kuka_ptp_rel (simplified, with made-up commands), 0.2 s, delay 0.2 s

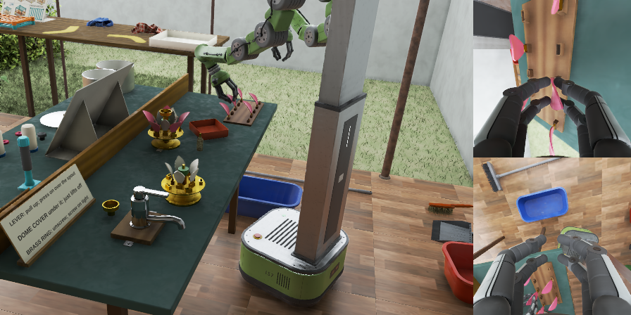R joints 29 -31 84 59 122 145 -99, 399 -378 210, -1 0 -100, -98 -19 1, 16, tips 18 -16 146, 18 16 146, -18 17 147, -18 -16 146. L joints -15 22 25 34 149 140 -15, 431 7 65, -55 -22 -81, 75 30 -59, 4, tips 19 10 146, 18 -10 146, -18 -9 147, -18 10 146. Torso joints 816. Base. Camera -817 1777 796, 50 -75 -43, -81 -58 6

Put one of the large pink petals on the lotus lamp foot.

R: PTP_REL {A1 0.03, A2 -0.07, A3 0.03, A4 0.05, A5 0.01, A6 0.00, A7 -0.03}
R: GRIP(16.3)
L: PTP_REL {A1 -0.13, A2 -3.47, A3 7.67, A4 -0.36, A5 -5.38, A6 7.03, A7 -3.92}
L: GRIP(0.0)
L: SET_thumb({thumb_x 0.0, thumb_y -5.3, thumb_z -3.5})
L: SET_index({index_x 0.0, index_y 7.2, index_z -5.4})
L: SET_middle({middle_x 0.0, middle_y 13.5, middle_z -5.1})
L: SET_ring({ring_x 0.0, ring_y -6.5, ring_z -5.0})
